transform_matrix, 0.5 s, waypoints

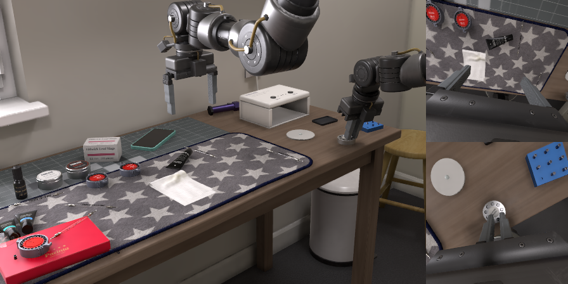R 458 -224 29, 33 -9 -94, -27 -96 0, 13. L 595 218 182, 0 0 -100, 0 -100 0, 110. Camera -391 874 546, 75 -55 -37, -60 -80 -4
right matrix: 0.905 -0.268 0.329 0.458 -0.252 -0.963 -0.092 -0.224 0.341 0.000 -0.940 0.029; gripper: 0.013
left matrix: 1.000 0.000 0.000 0.595 0.000 -1.000 0.000 0.218 0.000 0.000 -1.000 0.182; gripper: 0.110

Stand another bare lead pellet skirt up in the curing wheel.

right matrix: 0.901 -0.285 0.327 0.467 -0.268 -0.958 -0.097 -0.244 0.341 0.000 -0.940 0.045
